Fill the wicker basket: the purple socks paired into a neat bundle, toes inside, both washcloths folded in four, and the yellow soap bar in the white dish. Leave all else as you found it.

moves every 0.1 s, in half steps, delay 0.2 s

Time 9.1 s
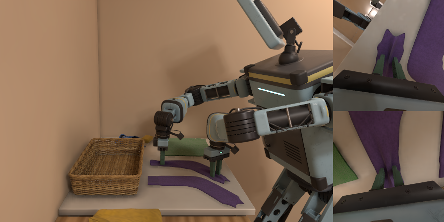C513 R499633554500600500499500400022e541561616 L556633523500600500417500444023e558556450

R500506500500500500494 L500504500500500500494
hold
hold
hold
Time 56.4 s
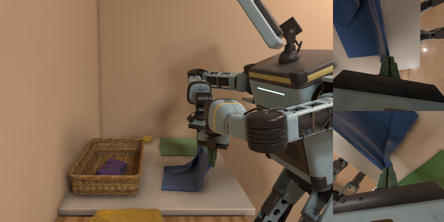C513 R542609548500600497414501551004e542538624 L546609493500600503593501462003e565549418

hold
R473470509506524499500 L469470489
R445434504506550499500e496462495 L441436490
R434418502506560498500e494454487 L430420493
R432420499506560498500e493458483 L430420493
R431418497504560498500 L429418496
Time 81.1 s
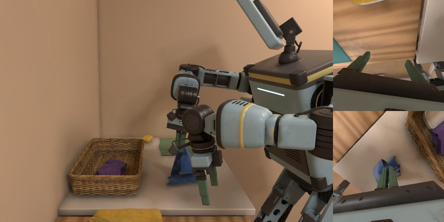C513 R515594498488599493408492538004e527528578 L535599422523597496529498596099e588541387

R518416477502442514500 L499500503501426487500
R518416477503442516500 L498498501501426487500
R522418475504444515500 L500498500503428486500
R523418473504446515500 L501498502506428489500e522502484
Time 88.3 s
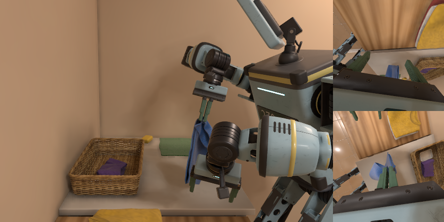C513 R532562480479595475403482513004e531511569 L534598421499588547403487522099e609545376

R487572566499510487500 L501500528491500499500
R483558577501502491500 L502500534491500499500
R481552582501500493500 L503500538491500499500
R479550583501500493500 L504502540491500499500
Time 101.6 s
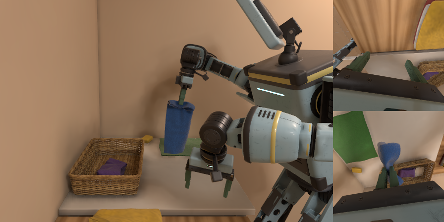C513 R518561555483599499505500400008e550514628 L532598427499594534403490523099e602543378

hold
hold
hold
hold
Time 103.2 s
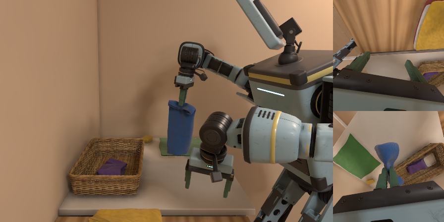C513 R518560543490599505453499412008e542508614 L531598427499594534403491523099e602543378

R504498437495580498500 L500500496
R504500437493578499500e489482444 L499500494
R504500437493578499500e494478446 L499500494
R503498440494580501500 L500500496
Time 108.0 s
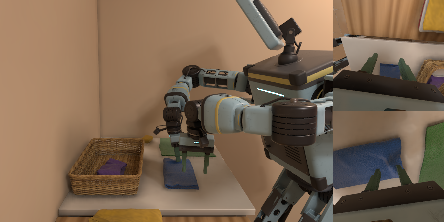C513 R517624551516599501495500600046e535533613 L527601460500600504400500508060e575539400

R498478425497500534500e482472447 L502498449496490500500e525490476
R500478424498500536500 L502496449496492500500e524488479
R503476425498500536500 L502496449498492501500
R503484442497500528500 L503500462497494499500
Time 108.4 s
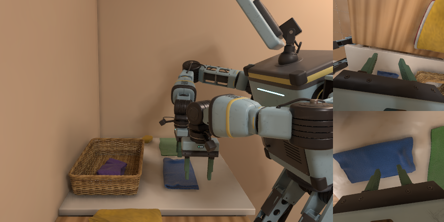C513 R517616538494600500495500600046e533527606 L528600447501600501400501499060e582537393

R501492471497500514500 L501498482
hold
R499500503500500500500
L500500500
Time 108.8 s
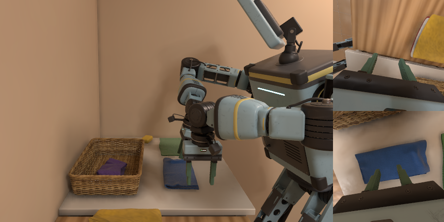C513 R518612526474597499495500600046e530524595 L529600439501600500400501495060e585537390

hold
hold
R500500500 L502502499
hold
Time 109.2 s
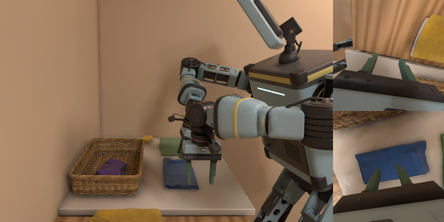C513 R518612526474597499495500600046e530524595 L528599439501600500400501495060e585536390

L501500497
hold
L500500500
R500506500
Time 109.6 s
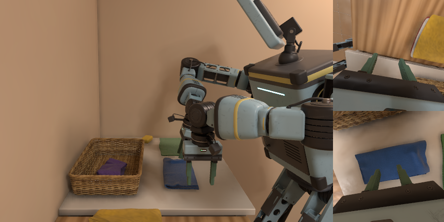C513 R518612526474597499495500600046e530524595 L529600439501600499400501495060e586537389

R499534503
R497566508
R495578509500502500500
R497572508
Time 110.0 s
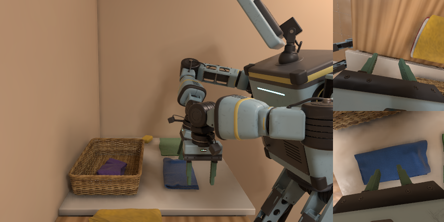C513 R518615526474597499495500600046e530526595 L529599439501600500400501495060e586537389

R499560503
R498546501
R497528499
R498520501500500500490
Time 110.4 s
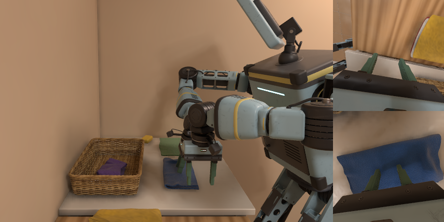C513 R517630528474597499496500600046e528537593 L529600439501600499400501495060e586537389

R498516501500500500490
R497514503501500497490
R497512503501500497490
R500512504500502500490
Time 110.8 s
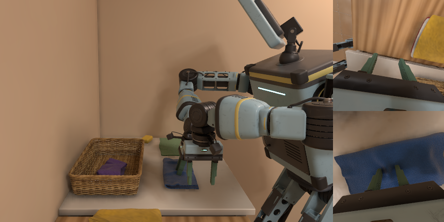C513 R517632527473596499496500600036e528538593 L529600439501600500400501495060e586537389

R500510504500502500490
R502510504502500499490
R501512502502500499491
R501512502500500500493
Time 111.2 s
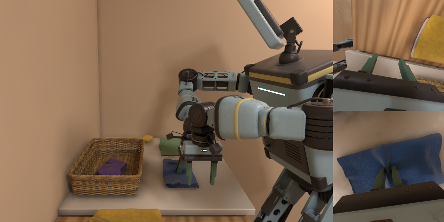C513 R516632527474597499496500600018e528538593 L529600439501600500400501495060e586537389

R501512502499500498494
R502512504501500497495
R502512504501500497495
hold
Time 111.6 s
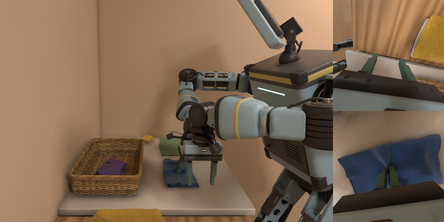C513 R516632527474596499496500600009e528538593 L529600439501600500400501495060e586537389

R498494501500500500500
R499462503
R499426503
R499402503499500498500e510436524
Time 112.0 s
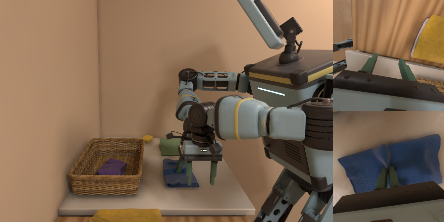C513 R516631527474597499496500600007e528538593 L529600439501600500400501495060e586537389

R496396502e512434519
R488400498e513442516
R478406501e515448520
R461412499e514454512
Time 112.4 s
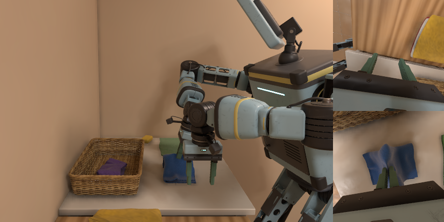C513 R516612528474597499496500600007e530526598 L529599439501600500400501495060e586536389

R445422499
R430430499500498500500
R420436497
R416440497
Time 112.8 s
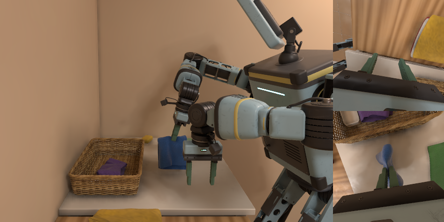C513 R508593528475597499496500600007e533516600 L529600439501600500400501495060e586537389

R414440498
R411438497
R420444497
R452466499e496486476
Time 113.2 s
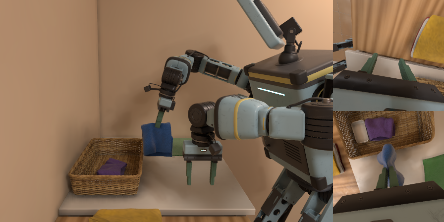C513 R490579527475597499495500600007e533513598 L529600439501600499400501495060e586537389

R485490500e500490489
Re499498498
R500502500
hold
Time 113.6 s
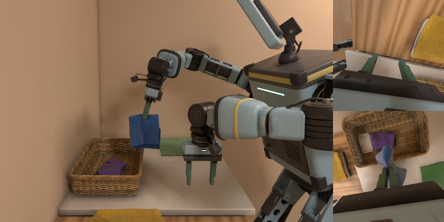C513 R478571527475597499495500600007e533511593 L529600439501600499400501495060e586537389

hold
hold
hold
hold
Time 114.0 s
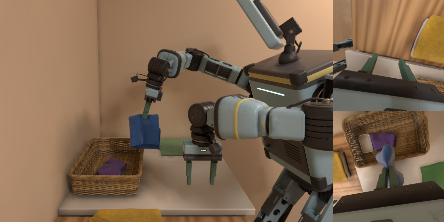C513 R478571527475597498495500600007e532511593 L529600439501600500400501495060e586537389

hold
hold
hold
hold
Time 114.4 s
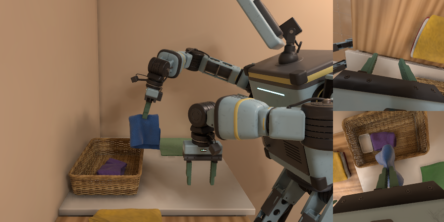C513 R478571527474597499495500600007e532511593 L529600439501600500400501495060e586537389

hold
hold
hold
hold
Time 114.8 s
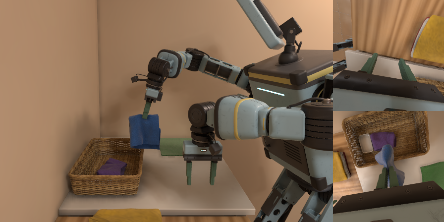C513 R478571527474597499495500600007e532511593 L529600439501600500400501495060e586537389

hold
hold
hold
hold
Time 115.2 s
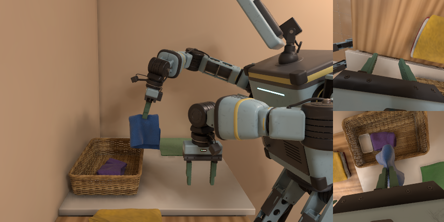C513 R478571527474597499495500600007e532512593 L529600439501600500400501495060e586537389

hold
hold
hold
hold
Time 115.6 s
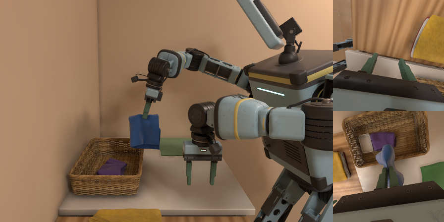C513 R478571527474597499495500600007e532512593 L529600439501600500400501495060e586537389

hold
hold
hold
hold
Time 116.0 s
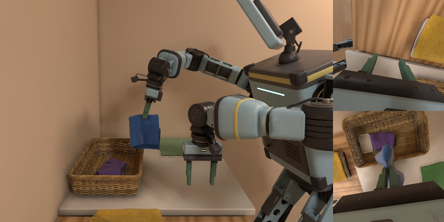C513 R478571527474597499495500600007e532512593 L529600439501600500400501495060e586537389

hold
hold
hold
R456502493
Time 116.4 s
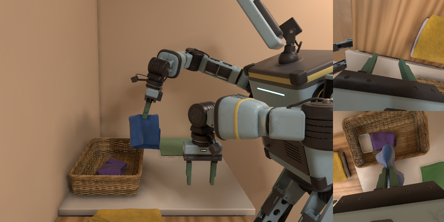C513 R478571527474597499495500600007e532512593 L529600439501600500400501495060e586537389

R411504486
R403508483
R409506485
R421510488
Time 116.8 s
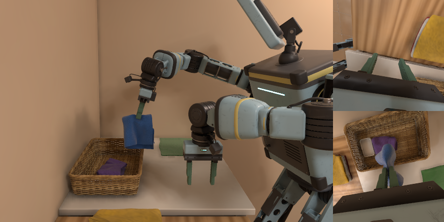C513 R469571526475597499495500600007e530514586 L529599439501600499400501495060e586537389

R433520492
R445534493
R463554496
R482572503
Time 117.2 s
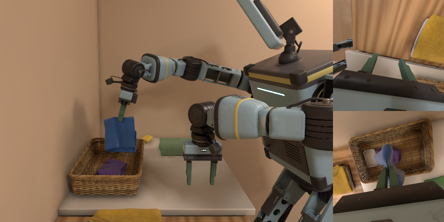C513 R452574523475597499495500600007e528522568 L529600439501600499400501495060e586537389

R492578517
R496574530499500503500
R496564547
R496558563
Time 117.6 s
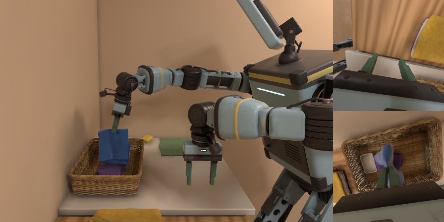C513 R447589524475597499495500600007e528532563 L529600439501600500400501495060e586537389

R497558569
R496556567
R496556567
R496556567
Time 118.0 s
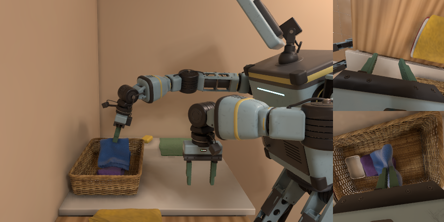C513 R446602537474597498495500600007e526537575 L529600439501600500400501495060e586537389

R495554565
R495550563
R497544560
R498538555
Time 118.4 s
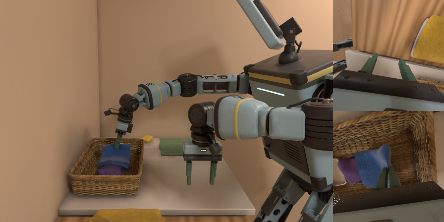C513 R445615552474597498495500600007e527543584 L529600439501600500400501495060e586537389

R497534554
R497528545500500500525
R498514525
R499500507
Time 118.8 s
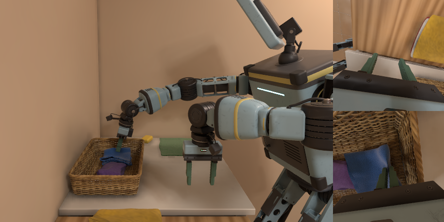C513 R444623564474597498495500600007e528548589 L529600439501600500400501495060e586537389

R499492498
R499492498
R500496500
hold
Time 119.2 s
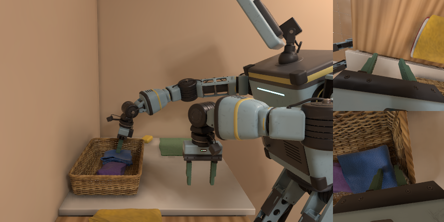C513 R444625567474596498495500600032e529549590 L529600439501600500400501495060e586537389

hold
R500456496 L496504471496508502496
R502412490e498440520 L493508442492516501492
R505396487502498499500 L491508434490520502500
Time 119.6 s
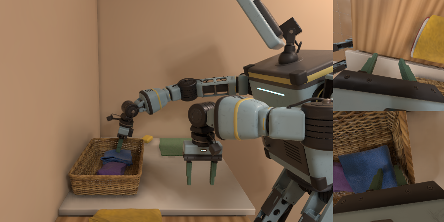C513 R444624567474596498495500600032e529549590 L529600439501600500400501495060e586537389

R513410479502494499500 L492510440490518502500
R529440466501490497500 L494508455492514501500
R549466451503484497500 L496504469494510501497
R565488437504478494500 L498502479496506502500
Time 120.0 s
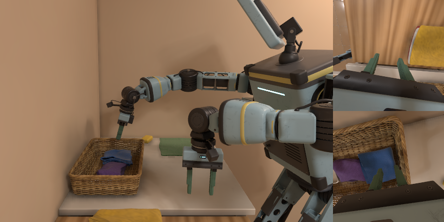C513 R445604564474596499493500600032e529536595 L527601426499600493400500508052e589537386

R571496428502474495503 L497502484498504501500
R574502425502474495500 L497502488498504501500
R575504426504474494500 L497502488497504499500
R575506426504472494500 L498502490497504499500
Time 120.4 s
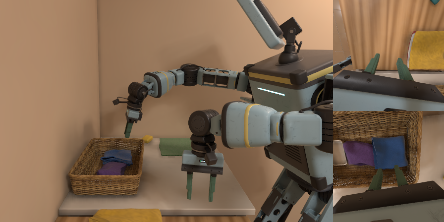C513 R458600551477597497477498597035e530531599 L526602421498599490401500514049e591537385

R575504426504472494500e496486480 L500502489498504501497
R577504426504474494500e495486474 L499502487498504501500
R577504426504474494500e493492468 L499500487498504501500
R574504425504472494500e493494464 L497500488498504501500
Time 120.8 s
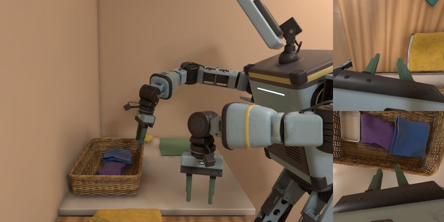C513 R475601535481598496458496591035e530528596 L526603418498599488401500517046e591537385

R575506426504472494500e493496459 L499504487498504501500
R575502426502474495500e494496457 L496500486498504501500
R578506427504474494503e495498452 L499502487497504499497
R575504426504474494500e495498443 L500502489498504501497
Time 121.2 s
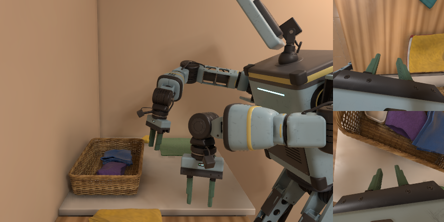C513 R491602518486599495440495580035e528526588 L526603416497599487402500520046e592537384

R575502426502472495500 L497502488
R577502426503472497500 L497502488498502501500
R576506428505474496500 L499502487497504499500
R575504426504474494500 L499500487
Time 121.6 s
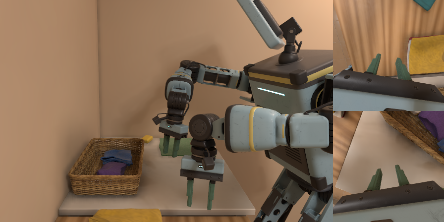C513 R508602502491599495425496566038e527526577 L525603413497599486403500523043e593537384

R575502426504474494500 L497502488498504501500
R576502428504474494500 L497502488498504501500
R576504428504474494503 L499502487498504501497
R575504426502472495500e523506421 L499502487498504501500
